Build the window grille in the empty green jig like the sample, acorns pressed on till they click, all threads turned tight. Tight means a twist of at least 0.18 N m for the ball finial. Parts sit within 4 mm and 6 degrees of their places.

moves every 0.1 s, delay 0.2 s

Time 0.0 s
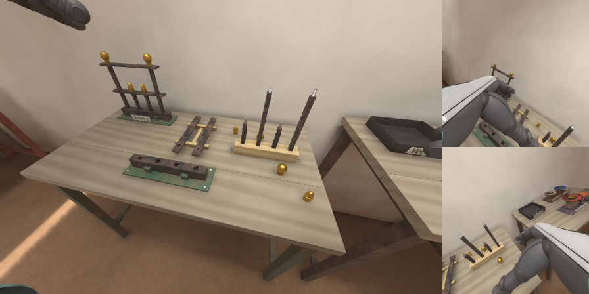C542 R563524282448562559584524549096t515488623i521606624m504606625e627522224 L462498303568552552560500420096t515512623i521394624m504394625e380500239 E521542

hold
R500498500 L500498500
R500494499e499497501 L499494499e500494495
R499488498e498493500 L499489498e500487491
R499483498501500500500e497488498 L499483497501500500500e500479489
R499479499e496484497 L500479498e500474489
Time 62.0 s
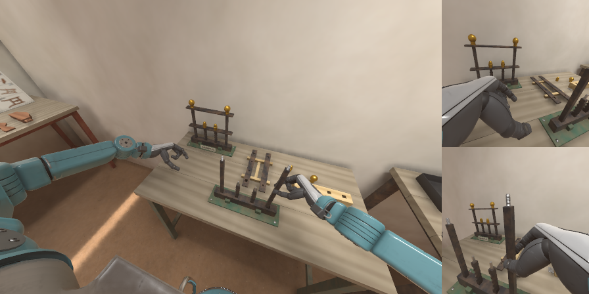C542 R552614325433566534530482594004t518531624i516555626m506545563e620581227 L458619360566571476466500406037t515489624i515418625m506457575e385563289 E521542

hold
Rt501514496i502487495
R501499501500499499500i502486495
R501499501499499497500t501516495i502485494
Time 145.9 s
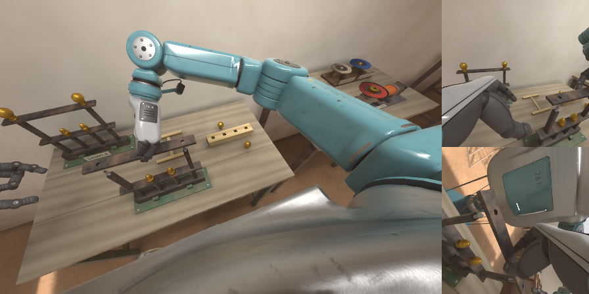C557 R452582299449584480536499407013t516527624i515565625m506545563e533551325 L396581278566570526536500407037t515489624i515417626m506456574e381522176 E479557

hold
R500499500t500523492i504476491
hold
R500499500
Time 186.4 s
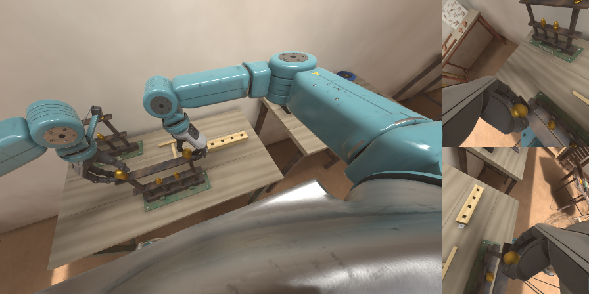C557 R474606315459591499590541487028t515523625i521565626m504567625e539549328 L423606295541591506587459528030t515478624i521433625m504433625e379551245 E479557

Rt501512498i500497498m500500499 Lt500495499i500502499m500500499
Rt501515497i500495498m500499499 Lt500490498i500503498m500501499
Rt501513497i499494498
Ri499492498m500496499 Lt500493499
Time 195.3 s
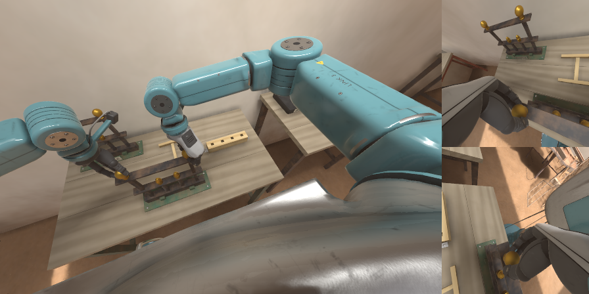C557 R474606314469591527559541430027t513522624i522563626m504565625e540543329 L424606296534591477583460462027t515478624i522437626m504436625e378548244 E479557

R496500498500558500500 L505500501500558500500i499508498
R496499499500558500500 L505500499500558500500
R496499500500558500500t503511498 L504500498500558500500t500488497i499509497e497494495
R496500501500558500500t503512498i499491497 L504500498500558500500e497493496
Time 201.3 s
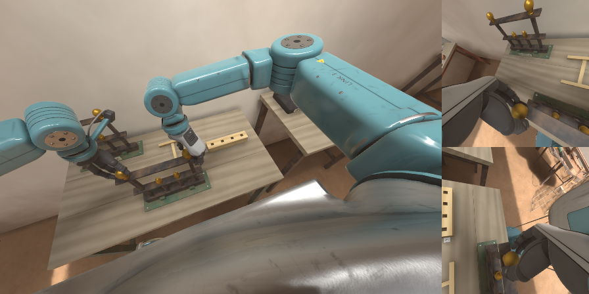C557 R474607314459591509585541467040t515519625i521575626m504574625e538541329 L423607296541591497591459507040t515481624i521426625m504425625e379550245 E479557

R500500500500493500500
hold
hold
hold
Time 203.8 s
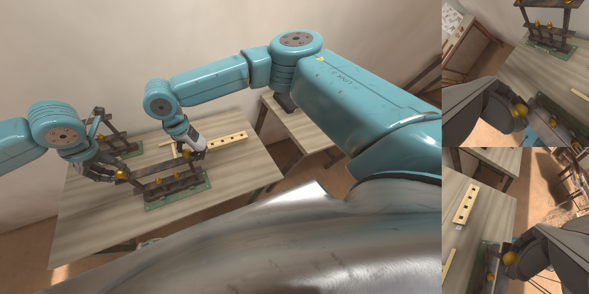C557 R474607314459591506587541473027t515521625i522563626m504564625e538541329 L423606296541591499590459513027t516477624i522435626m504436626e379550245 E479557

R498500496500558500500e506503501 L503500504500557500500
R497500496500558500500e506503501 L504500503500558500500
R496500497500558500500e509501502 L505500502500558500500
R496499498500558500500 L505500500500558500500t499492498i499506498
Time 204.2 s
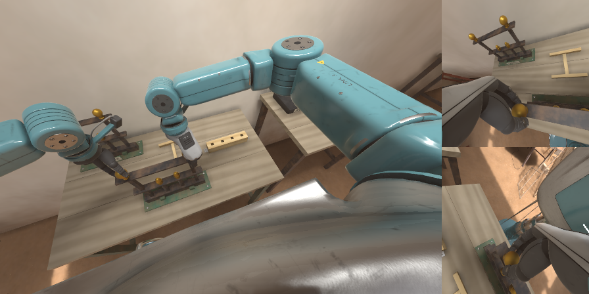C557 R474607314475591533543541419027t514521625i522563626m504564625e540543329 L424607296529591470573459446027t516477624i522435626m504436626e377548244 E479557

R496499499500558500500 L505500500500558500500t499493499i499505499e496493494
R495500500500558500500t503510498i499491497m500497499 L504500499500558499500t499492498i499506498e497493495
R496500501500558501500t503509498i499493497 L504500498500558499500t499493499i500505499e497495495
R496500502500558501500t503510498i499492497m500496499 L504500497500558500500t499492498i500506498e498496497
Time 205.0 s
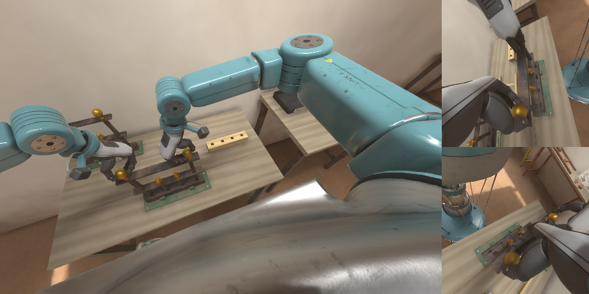C557 R473607313535591521415541466026t515522624i522563626m504564625e544542330 L425607295468591474438459433027t515477624i521435625m504436626e376544241 E479557

R500500504500558500500m500495499e498497500 L500500495500558500500
R501499505500558500500 L498500495500558500500
R502499505500558500500 L497500496500558500500e503497507
R503500504500558500500t502510498i499491497m500496498 L496500497500558500500e504496509
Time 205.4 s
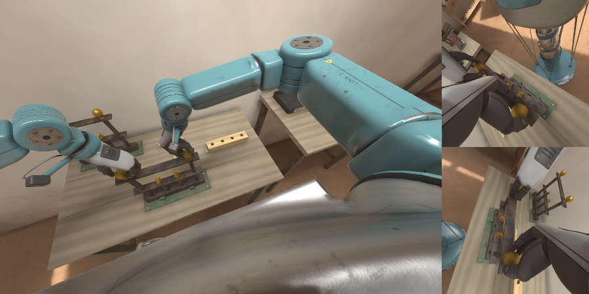C557 R472607314539591488418540540026t515522624i522562626m504564625e543542330 L425607295460591507409459501027t515477624i521435626m504435626e376544242 E479557

R503500503500558500500t502511498i499490497 L496500497500558500500e503498507
R504500502499558500500t501510499i499491498 L495500498500558500500e503498507
R504499501499558500500t501508499i499493498m500497499 L495500499500558501500e503497507
R505499501500558499500t501509498i499492497 L495500500500558501500e503497507
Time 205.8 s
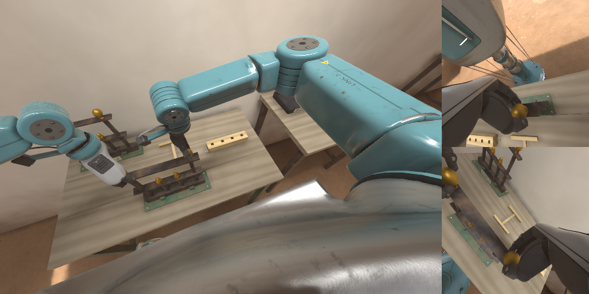C557 R473607315517591463475540588026t515522624i522562626m504564625e541544330 L424607294478591535439460568027t514477624i521435626m504435626e377543245 E479557

R505500500500558499500t502509498i499492497 L496500501500558500500e502497505
R504500499500552500500t502510498 L496500502500552500500e502497505
R502499498500541500500t502509498m501497499 L498500502500541500500e501497503
R502499499500526500500i500493498 L499500501500526500500
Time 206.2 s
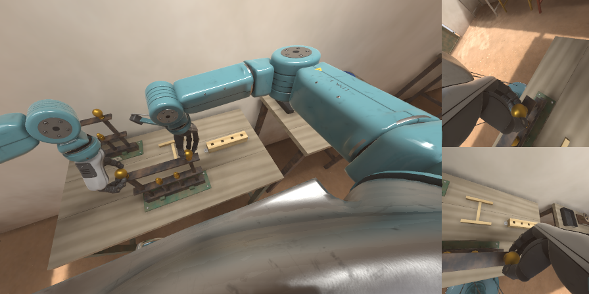C557 R473607315484591462548541578026t515522624i521562626m504564625e540548329 L423607294511591540510459591027t514477624i521435626m504435626e378542247 E479557

R500499500500512500500t502508499 L499500501500512500500
R500499500 L500500500
hold
hold
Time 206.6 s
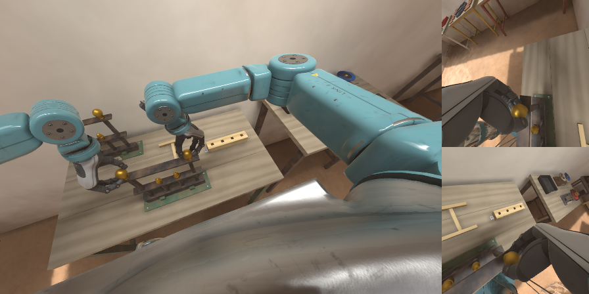C557 R474607315473591469570541558026t515522624i522562626m504564625e539550328 L423607295523591534538460583027t514477624i521435626m504435626e378542247 E479557

hold
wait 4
R500499500500498500500t501504499i499496499m500498499 L500500500500498500500t500497499i500503499m500502499
R500499500500495500500t499500500i500499500m500499500 L501500500500495500500t500499500i500501500m500501500
R499499500500487500500t500499500i500501500m500501500 L501500499500487500500t500501500i500499500m500499500
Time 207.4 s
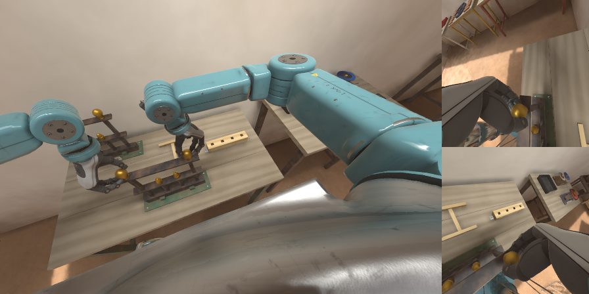C557 R474607315473591468569541559027t515522625i522563626m504564625e539549328 L423607295522591534537460584028t514477624i521435626m504435626e378542247 E479557

R498499501500477500500t500498500i500502500m500502500 L502500499500477500500t500501500i500498500m500498500
R497499501500462500500t500498500i500502500m500503500 L503500499500462500500t500502500i500497500m500497500
R496500501500450500500t500497500i500502500m500503500 L504500499500450500500t501503500i500497500m500497500e498502496
R495500500500444500500t500495500i500510499m500508500e504488503 L505500499500444500500t501505500i500492500m500492500e498501495
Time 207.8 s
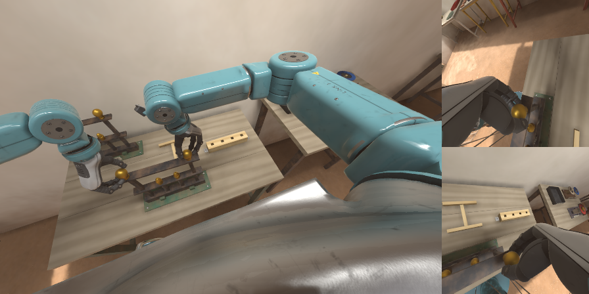C557 R473607315485591461546541579031t515520625i522565626m504566625e539548329 L424607295510591540508459591032t514479624i521433626m504433626e378543247 E479557

R495500498500442501500t500498500e505489503 L505500500500442500500t501502500i500494500e497501494
R496500498500442501500t500501500e507490503 L505500501500442500500t501500500
R497500497500442500500i499502500 L504500502500442500500t500498500
R497499497501442500500 L503500503500442500500m501500499
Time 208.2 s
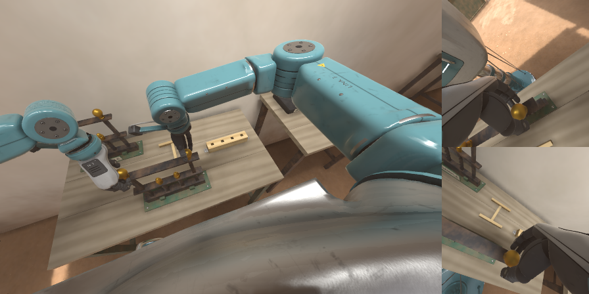C557 R472607314518591463473541587042t515517625i522574625m504574625e541543330 L424607295477591535438459567042t515482624i521426626m504426626e377543245 E479557

R498500495500443500500t500501500 L503500503500442499500t500499500
R499500495500443500500 L502500504500443499500
R500500495500442501500e505497501 L501500504500443500500e498498495
R501500495500442500500e504496501 L501500505500442500500
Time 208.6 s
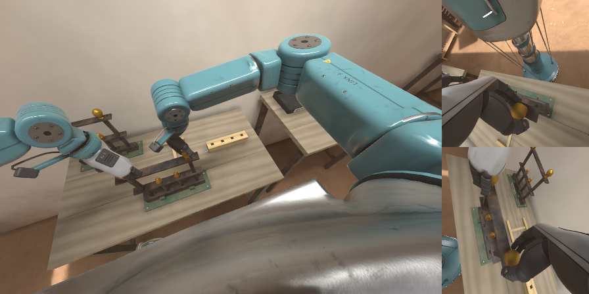C557 R472606314540591489417541539041t515519625i521574625m504574625e543542330 L425607295459591506409459499040t515481624i521426626m504426625e376545242 E479557

R502500496500442500500e501499500 L500500505500442500500
R503500497500442500500e500501500 L498500504500442500500
R503500497500443500500 L497500504500442500500
R504500497500443500500 L497500503500442500500
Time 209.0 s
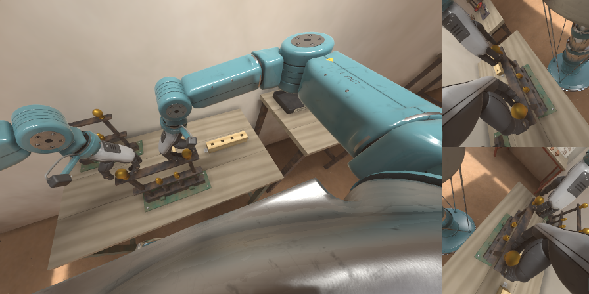C557 R473607313535591522416540465041t515519625i521574625m504574625e544542330 L425607296468591474439459432040t515481624i521426626m505426625e376544241 E479557

R504500498500442500500 L497500502501443500500
R505500500500442500500 L496500502501443500500
R505500500500442500500e494500499 L495500501500442500500e502502504
R505500502500442500500e493497499 L495500500500442500500e503501506
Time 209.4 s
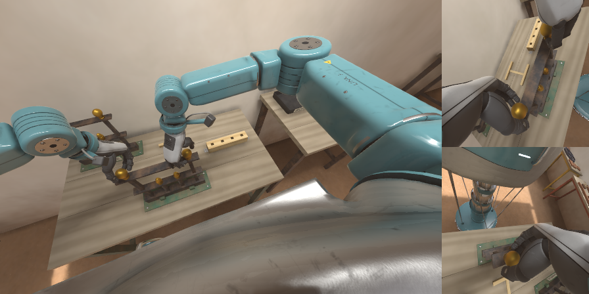C557 R474607313507591540469540414041t515519625i521574625m504574625e543543330 L424607296497591459509459409040t515481624i521426626m505426625e376546242 E479557

R504500503501442500500e492497499 L495500499500442500500e503503505
R504501503501442500500e493498498 L496500498500442500500e503506506
R503500503500442500500e493497499 L497500497500442500500e504506506
R502500504500442500500 L497500497500442500500
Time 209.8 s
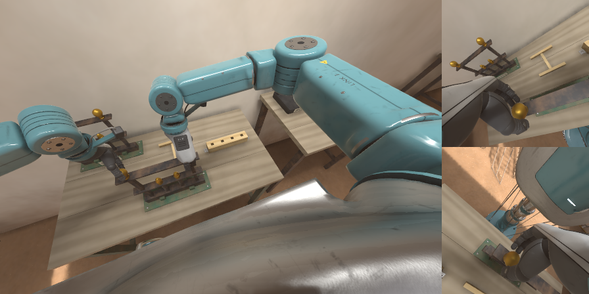C557 R474607314475591533543541420041t515519625i521574625m504574625e540542330 L424607296529591471574459447040t515481624i521426626m505426625e377548244 E479557

R501500505500444500500 L498500496500444501500
R500500504501454500500 L499500496500454501500
R500500503500467500500 L500500497500467500500
R500500501500482500500e499494500 L500500499500482500500
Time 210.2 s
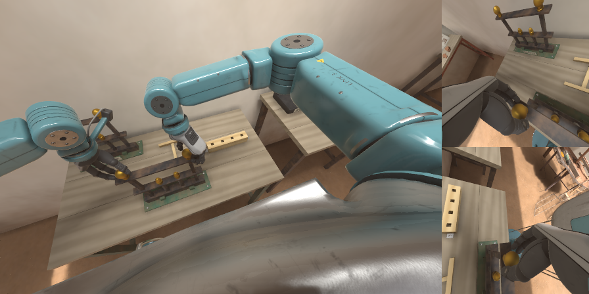C557 R474607314459591506587541473041t515519625i521574625m504574625e538541329 L423607295541591499590460513040t515481624i521426626m505426625e379551245 E479557

hold
hold
R500500500500500500500 L500500500500500500500
hold
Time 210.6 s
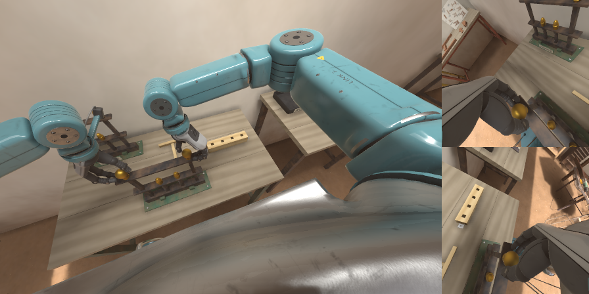C557 R474607314459591499590541487041t515519625i521574625m504574625e538540329 L423607295541591506587460528040t515481624i521426626m505426625e379552246 E479557

hold
Rt500506500i500495500m500495500 Lt500495500i500506500m500504500
hold
Ri500495500m500495500 Lt500495500i500507499m500504500
Rt500499500i500495500m500495500 Lt500501500i500507499m500504500
Ri500495500m500495500 Li500506500m500504500
Ri500495500m500495500 Li500499500m500504500
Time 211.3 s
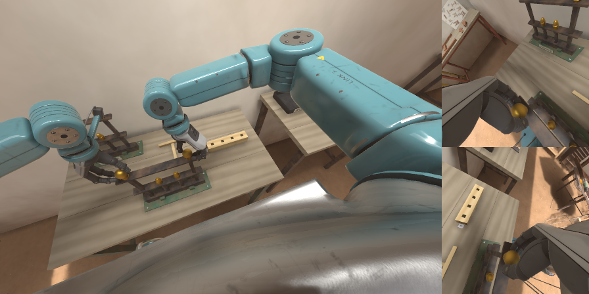C557 R474606314459591499590541487031t515523625i521569625m504569625e538540329 L423607295541591506587459528031t515477624i521432625m505430625e379551246 E479557

Ri501500500m500495500 Lm500504500
Rt500504499i500498499m500499499 L500500500m500504500
Rt500509499i500496499 Lt500498500i500501500m499500500
Rt500512498i500493499m500498499 Lt500494499i499504499m500500499
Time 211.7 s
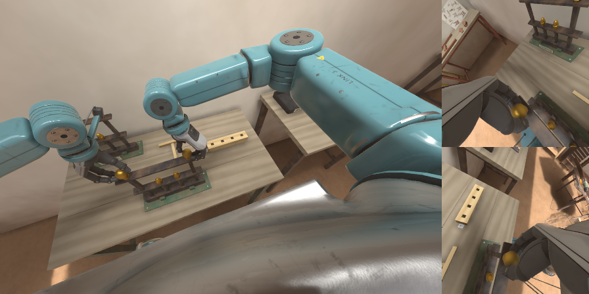C557 R474607314459591499590541487030t515520625i521566626m504564626e538540329 L423607295541591506587460528031t515479624i522432625m505434625e379551246 E479557

Ri500494499m500497499 Lt501493499i499505499m500500499
Rt500508498 Lt500495499
R500500499500506500500i499495498 L500500501500506500500t500495499m500502500
R500500498500517500500 L500500502500517500500t500494499
R500500497500532500500t501508499 L501500503500532500500t500493499i500504499e497493498
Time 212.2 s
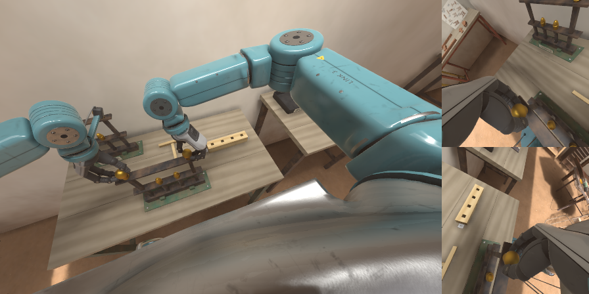C557 R474607314459591500590541485028t515522624i521565626m504565625e538540329 L423607296541591505588459525028t515477624i521434625m504434625e379551246 E479557

R499500496500546500500 L502500503500546500500i500505499m500503499
R498500496500555500500 L502500504500555500500t500493499i500506499
R498500496500558500500e506503501 L503500504500558500500t500493499
R497500496500558500500e508500502 L504500503500558500500t500492499
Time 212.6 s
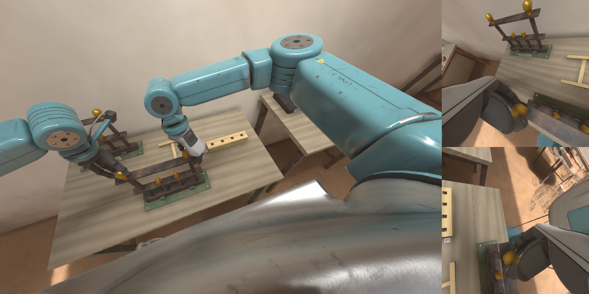C557 R474607314466591524565541436028t514522624i521565625m504565625e539542329 L424607296536591480587459471028t515477624i521434625m504434625e378549245 E479557

R496500497500557500500e508500502 L504500501500558500500
R496500498499558500500t502509498e508500502 L505500500500558499500
R495500499499558500500t502511498i500494499 L505500500500558499500t500491498
R496500500500558500500t503512498m500496499 L505500499500558500500t500490498i500507498e497494495
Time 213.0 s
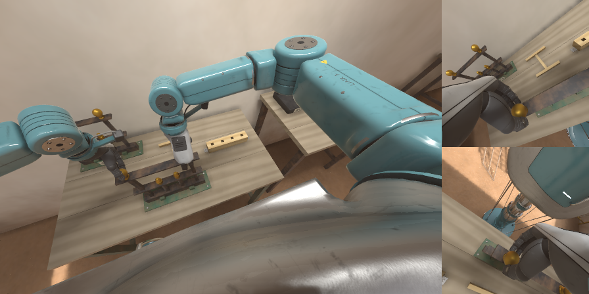C557 R474607313495591541497541409028t514522625i521565625m504565625e541542330 L424607296510591460536459416027t515477625i521434625m504435625e377547242 E479557

R496500501500558500500t502509498i500494499m500497499 L504500498500558500500m500503499e498493497
R496500502500558500500t502510498m500496499 L504500497500558500500
R496500503499558500500t502511498i500493498 L503500496500557500500
R497500504500558500500 L502500496500558500500
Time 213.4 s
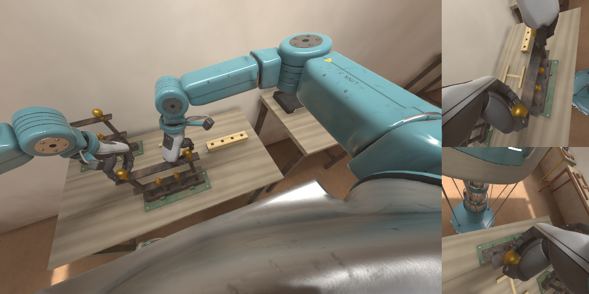C557 R473607313527591531430541442028t515523624i521565626m504565625e543541330 L425607296477591466462459417027t515476624i521434625m504435625e376545241 E479557

R498500504500558500500 L501500495500558500500
R499500504500558500500 L500500495500558500500
R500500504500558500500e498499500 L499500495499558500500e502496505
R501500505500558500500e497499499 L499500496499558500500e502496507
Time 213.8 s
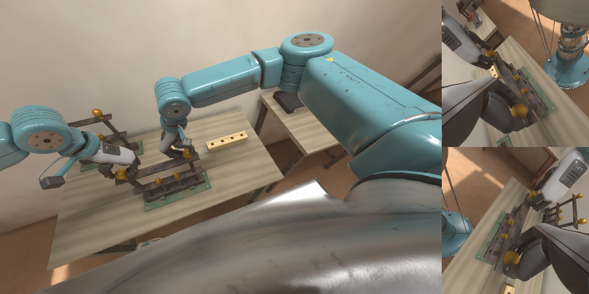C557 R472607314541591501410541513027t515523624i522565625m504565625e544542330 L425607295459591494413459472027t515476624i521434625m504435625e376545241 E479557

R501500504500558500500e496501499 L498500496500558500500e503498507
R502500504500558500500e495504499 L497500496500558500500e503499506
R503500503500558500500t502509498i499494498e494505498 L496500497500558500500e503498507
R504501502500558500500t502511498i499493498 L495500498500558500500e503498507
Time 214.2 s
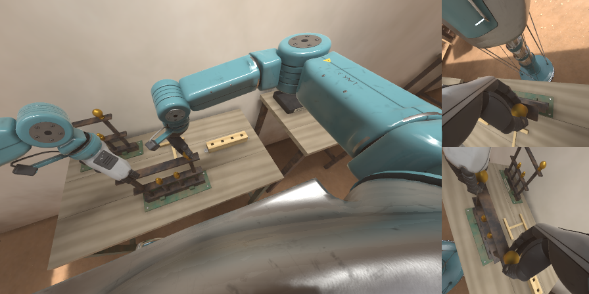C557 R473607314528591470449541576027t515523624i522565625m504565625e542542330 L424607294468591526421459546027t515476624i521434625m504435625e377544243 E479557

R504500501500558500500t502507499i499495499m500497499 L495500499500558500500e503498507
R504500501500558500500t502508499 L495500500500558500500e503497507
R504500500500558500500t502510498i500494498m500496498 L495500501500558500500e502496505
R504500499500552499500t502511498i500493498 L496500502500552500500e502497505
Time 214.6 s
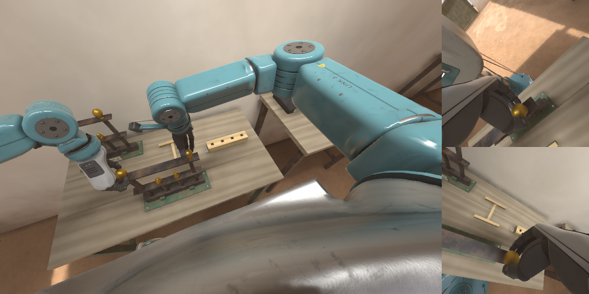C557 R473607315496591459522541589028t515523625i521565626m504565625e540545329 L424607294499591541481460590027t515476624i521434625m504435625e378543246 E479557

R503501498500541499500t502509498i500494498 L498500502500541501500e502496505
R502500499500526500500t502507499i499495499m500497499 L499500501500526501500
R501500500500512500500 L500500501500512500500
hold
